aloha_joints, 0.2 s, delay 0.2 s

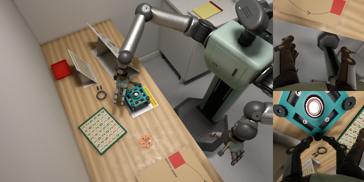R joints 118 45 -127 91 -70 18 99, 581 -333 124, 4 3 -100, 82 57 5, 26, tips 0 -25 145, 23 104 128, 0 19 147, -23 103 129. L joints 151 47 -132 120 -78 36 -118, 440 282 277, 0 0 -100, 0 -100 0, 126, tips 0 76 145, 23 -74 147, 0 -74 147, -23 -74 147. Torso joints 698. Base. Camera 887 263 1222, -29 -43 -86, -80 60 -4
[2.629, 0.824, -2.305, 2.096, -1.354, 0.624, -2.060, 1.00, 0.000, 0.076, 0.145, 0.023, -0.074, 0.147, 0.000, -0.074, 0.147, -0.023, -0.074, 0.147, 2.059, 0.790, -2.219, 1.595, -1.218, 0.319, 1.724, 0.20, 0.000, -0.025, 0.145, 0.023, 0.104, 0.128, 0.000, 0.019, 0.147, -0.023, 0.103, 0.129, 0.698, 0.000, 0.000, 0.000]

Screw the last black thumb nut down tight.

[2.631, 0.823, -2.305, 2.095, -1.355, 0.626, -2.060, 1.00, 0.000, 0.076, 0.145, 0.023, -0.074, 0.147, 0.000, -0.074, 0.147, -0.023, -0.074, 0.147, 2.116, 0.733, -2.342, 1.564, -1.145, 0.435, 0.783, 0.29, 0.000, -0.029, 0.145, 0.023, 0.103, 0.129, 0.000, 0.026, 0.147, -0.023, 0.104, 0.128, 0.697, 0.000, 0.000, 0.000]
